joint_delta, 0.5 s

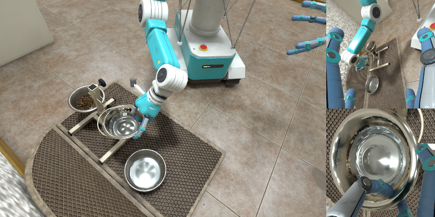R joints 46 13 3 70 -22 -87 -82, 565 -405 226, 9 -53 -84, 4 85 -53, 4, tips 0 15 106, 61 0 123, 0 32 129, -64 0 124. L joints 57 35 -19 92 111 -90 22, 475 81 505, -43 -84 -33, -90 44 5, 126, tips 0 73 123, 73 0 123, 0 -73 123, -73 0 123. Torso joints 18. Camera 892 -387 753, -57 13 -81, 13 99 7

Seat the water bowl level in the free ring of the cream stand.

R496503536515520492523496t500510485i485500503m500492499r517500503
